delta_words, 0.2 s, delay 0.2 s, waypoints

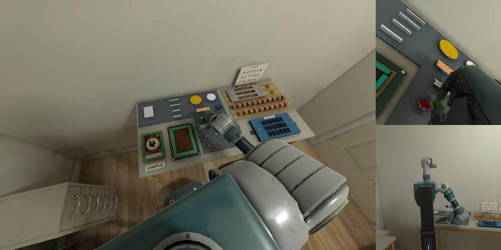R 101 640 371, -2 100 8, -22 -8 97, 4, tips 18 32 107, 19 59 108, 7 43 68, -10 41 61, -21 40 55. Base. Head -28 60. Camera 667, 0 87 49, 100 0 0

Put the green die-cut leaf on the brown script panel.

R left 100 near 20 tipnear 1 ccw 1 close 4t500503498i501496498m500500501r500500500l500500500 B500500500
